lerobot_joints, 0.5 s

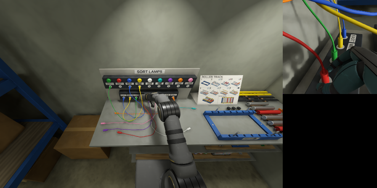R joints -9 57 -6 71 -93 -32 17, 689 148 90, 68 -6 -73, 9 100 0, 17, tips 13 19 104, 12 60 106, 6 37 61. Torso joints 581. Base. Head 0 42. Camera 24 159 740, 75 0 -66, 0 -100 0
{"j1.pos": -9.5, "j2.pos": 56.6, "j3.pos": -5.6, "j4.pos": 71.1, "j5.pos": -92.7, "j6.pos": -31.8, "j7.pos": 17.1, "grip.pos": 21, "thumb_x.pos": 13.1, "thumb_y.pos": 19.2, "thumb_z.pos": 104.4, "index_x.pos": 12.5, "index_y.pos": 60.3, "index_z.pos": 105.5, "middle_x.pos": 5.7, "middle_y.pos": 36.8, "middle_z.pos": 60.9, "t1.pos": 580.5, "forward.pos": 0.0, "left.pos": 0.0, "turn_left.pos": 0.0, "pan.pos": 0.1, "tilt.pos": 41.5}

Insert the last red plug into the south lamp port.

{"j1.pos": -7.0, "j2.pos": 44.3, "j3.pos": -5.4, "j4.pos": 86.5, "j5.pos": -90.1, "j6.pos": -33.7, "j7.pos": 10.9, "grip.pos": 21, "thumb_x.pos": 13.3, "thumb_y.pos": 19.7, "thumb_z.pos": 104.4, "index_x.pos": 12.3, "index_y.pos": 59.9, "index_z.pos": 105.5, "middle_x.pos": 5.6, "middle_y.pos": 36.9, "middle_z.pos": 61.4, "t1.pos": 580.5, "forward.pos": 0.0, "left.pos": -0.1, "turn_left.pos": 0.0, "pan.pos": 0.1, "tilt.pos": 41.5}
